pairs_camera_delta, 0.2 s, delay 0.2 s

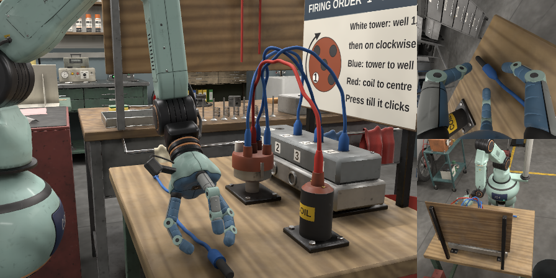R 4 156 646, 28 80 -53, -24 59 77, 62, tips 0 -38 147, 34 20 147, -34 20 147. Base. Camera 326, -1 -98 -21

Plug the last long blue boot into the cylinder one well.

position x=+5 y=+26 z=-5 rotation rx=+0.0 ry=+0.7 rz=+0.2 grip=-37 thumb thumb_x=+0 thumb_y=+19 thumb_z=+0 index index_x=-17 index_y=-10 index_z=+0 middle middle_x=+17 middle_y=-10 middle_z=+0 | base forward=+0 left=+0 turn_left=+0.0
